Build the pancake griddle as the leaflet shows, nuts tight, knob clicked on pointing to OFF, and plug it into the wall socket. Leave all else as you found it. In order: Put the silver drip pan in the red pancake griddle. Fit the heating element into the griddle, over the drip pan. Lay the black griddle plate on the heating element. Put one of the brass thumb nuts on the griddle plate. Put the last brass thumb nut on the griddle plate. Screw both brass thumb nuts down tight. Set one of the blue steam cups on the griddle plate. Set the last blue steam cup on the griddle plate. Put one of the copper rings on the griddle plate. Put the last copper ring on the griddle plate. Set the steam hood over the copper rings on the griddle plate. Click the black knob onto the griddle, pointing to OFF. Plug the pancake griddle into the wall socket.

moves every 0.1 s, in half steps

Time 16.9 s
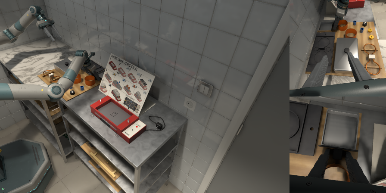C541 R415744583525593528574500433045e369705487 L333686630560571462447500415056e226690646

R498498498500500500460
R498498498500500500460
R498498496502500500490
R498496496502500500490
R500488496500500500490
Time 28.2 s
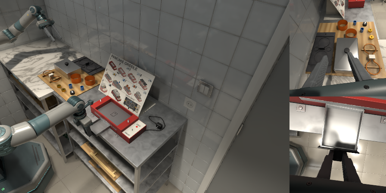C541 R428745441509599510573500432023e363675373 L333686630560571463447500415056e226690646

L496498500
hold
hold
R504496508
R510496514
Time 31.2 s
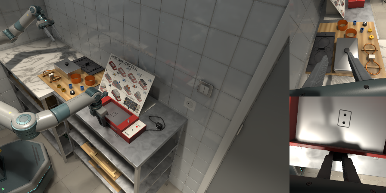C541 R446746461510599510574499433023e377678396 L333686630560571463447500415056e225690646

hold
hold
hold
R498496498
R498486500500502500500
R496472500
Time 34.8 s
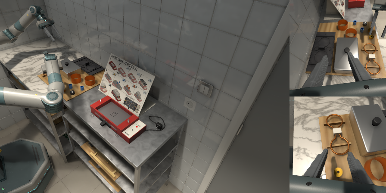C541 R338726562468581550585501553056e385688447 L333686631560571463447500415056e225690646

R424504606516456510500
R430502599516458510500
R444502579512466510500
R459502557508476508500
R477500530506486504500
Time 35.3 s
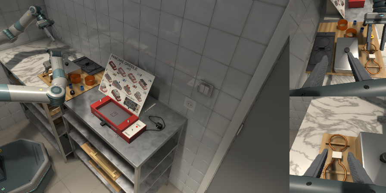C541 R326727581450574546569501573056e380695468 L333686631560571462447500415056e225690646

hold
hold
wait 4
L500498496
R502498494 L500498494
hold
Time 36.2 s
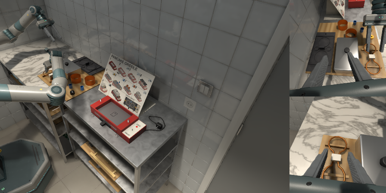C541 R325727581450573546567500574056e380696470 L333686631560571462447500415056e225690646

L500498494
hold
L500496496
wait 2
R496508498
R492520500
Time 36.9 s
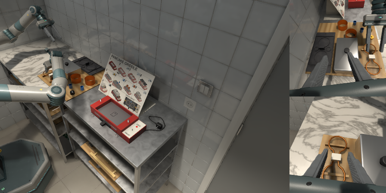C541 R325727581450573546567500574056e380696470 L333686630560571462447500415056e226690646

R486538504
R484550508
R484552510
R486548508
R490534504
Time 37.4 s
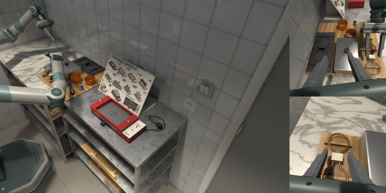C541 R323736583449573546567500574056e377702471 L333686630560571462447500415056e226690646

R494522502
hold
R498504498
hold
R500498496500500500460
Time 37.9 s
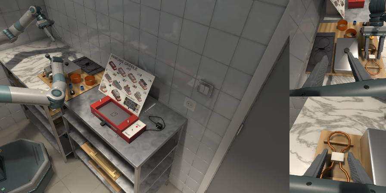C541 R322740584449573546567500574056e377704471 L333686630560571462447500415056e226690646

R500498496500500500460
R500498496500500500460
R498498498500500500490
R498496498500500500490 L502500496500500500503
R498490498500500500490 L514510498500502500500
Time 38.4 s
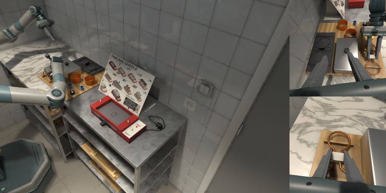C541 R322740584449573546567500574033e377704471 L333686630560571462447500415059e226690646

R500480496 L530522497500504498500
R506458492500502500500 L556544499500506498500
R514440482500506500500 L578560498498508496500
R531426461500512500500 L594574498498510496500
R549424441500520500500e533452431 L602578498498510496500
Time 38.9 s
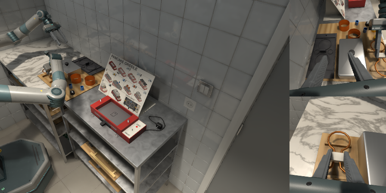C541 R324732582451573547570501572033e379699469 L345696631559569458443499418059e235694643

R564430421500526500500 L604580498498510494500
R574438408500530500500 L604580498498510494500
R580450402500530500500 L604580500498508494500
R582456400500530500500 L604580500500508496500
R584466398500530500500 L602578500500508496500
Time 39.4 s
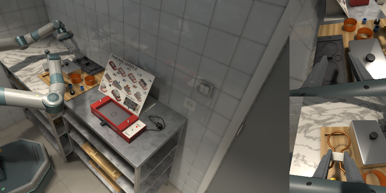C541 R339719564462573556583500556033e385691446 L367713631558566452437499422059e253700636

R584470396500532500500 L598576500500510496500
R586474394500532500500 L580562500500508496500
R586476394500532500500e485476368 L560546499
R586478394500530500500e479472370 L534524499500502498500
R584480396500530500500 L514510500
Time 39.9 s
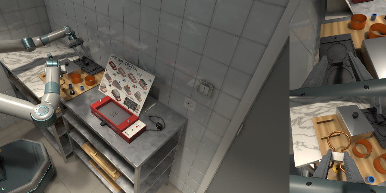C541 R358714542476573564594500535033e383686417 L383726631556565448432500426059e270698628

R584478396500530500500
R580478402500530500500
R566480419500526500500
R549484439498520500500
R527490463
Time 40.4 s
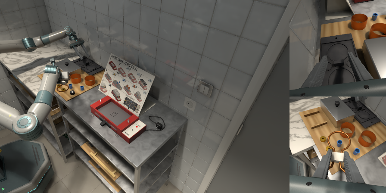C541 R373710523489573567599500516033e376681396 L384726631556564448432500426059e271698628

hold
hold
hold
R498498500
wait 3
R496498502 L496498502
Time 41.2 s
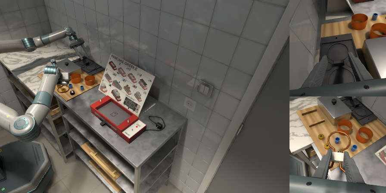C541 R375710521490574567599500514033e376680394 L384726631556565448433500426059e271698628

hold
R496498502
hold
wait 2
L498508496
L500520494
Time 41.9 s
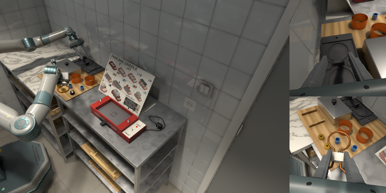C541 R375710522490574567599500514033e376681394 L384726632556564448433500426059e271698628

L506540490
L510552486
L512556486
L508550486
L506536492
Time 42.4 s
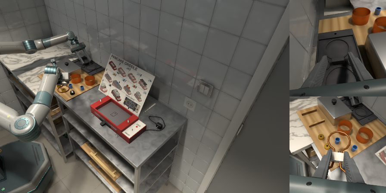C541 R375710522490574567599500514033e376681394 L386736629556564448432500426059e272702625

L502522494
L500510496
hold
hold
L498500498500500498460
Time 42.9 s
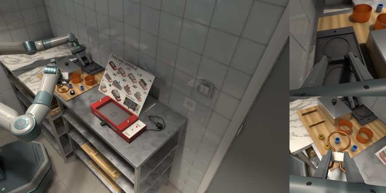C541 R375710522490574567599500514033e376681394 L387739629556564448433500426059e273704624

L498498498500500498460
L496504498500500500490
L498504498500500500490
L498502498500500500490
L498496498500500500490
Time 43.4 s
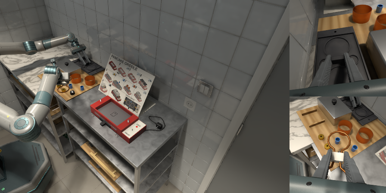C541 R375710522490574567599500514033e376681394 L387739629557564448433500426036e273704624

L498486498
L498462498
L498436496
L496406492500498498500
L492390486500494498500
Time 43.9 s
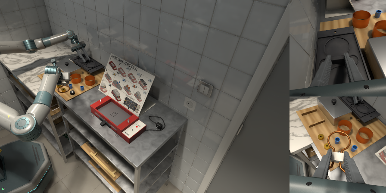C541 R375710522490574567599501514033e376681394 L387732629556565449433500426036e272701626

L489390466500488498500
L487396446500480498500e468506517
L484406424498474498500e462518515
L482410412498470498500
L480412406498470498500
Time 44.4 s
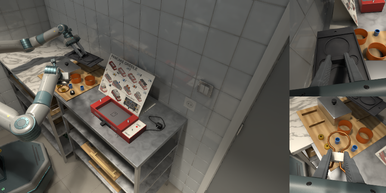C541 R375710522490574567599500514033e376680394 L385712618564565459446501416036e264701630

L480412402498470498500
L480412402498470498500
L480412404498470498500
L480412406498470498500
L480416410498470498500
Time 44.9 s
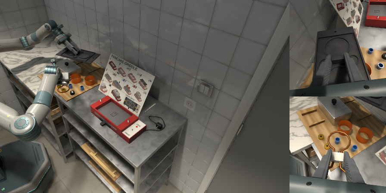C541 R375710522490574567599500514033e376680394 L381694596572565477469501405036e264698632

L482430424498476498500
L487446444498482498500
L491466468498490498500
hold
hold
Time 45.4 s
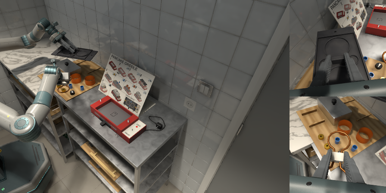C541 R375710522490574567599500514033e376680394 L380686587575565485480500402036e270693630

hold
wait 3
L494494498500500498500
R494496500
hold
hold
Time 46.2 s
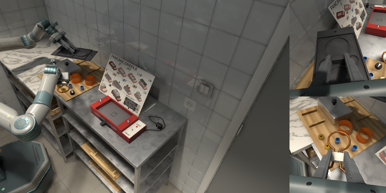C541 R375710522490574567599500514033e376680394 L380686587575565485480500402036e270693630

hold
hold
B499496501
B499488503
R498496496 B498479506
R502498492502500500500 B497470508
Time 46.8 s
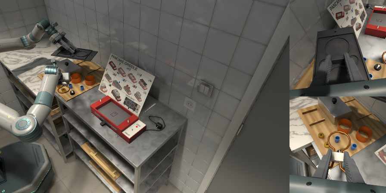C541 R376710520490574566599500515033e379680391 L380686585575564485481500402036e270693626

R502498492 B496462510
L500492494 B495455512
B495448514
B495443516
B494438517
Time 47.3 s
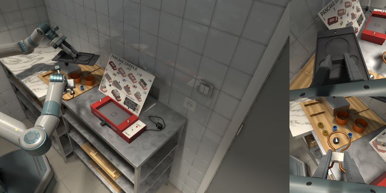C541 R386710504487574566598500520033e394680376 L387686570576565489485500401036e275693606

B493434518
B493431518
B494429519
B494428519
B494429520
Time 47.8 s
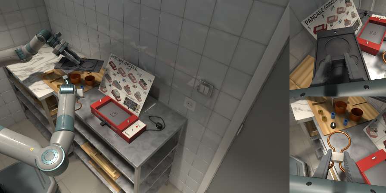C541 R403710481482573565596500526033e419680355 L399686547576565494492500400036e285693576

B494430519
B494433518
B494436517
B494441516
B494447515
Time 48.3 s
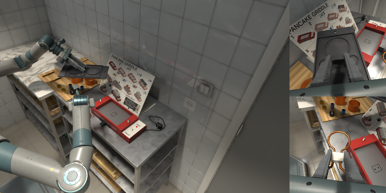C541 R421710460477573564594500533033e444680337 L413686525576565500499501400036e295693548

L494494500 B495453513
B496460511
B497468509
B498477506
B498485504
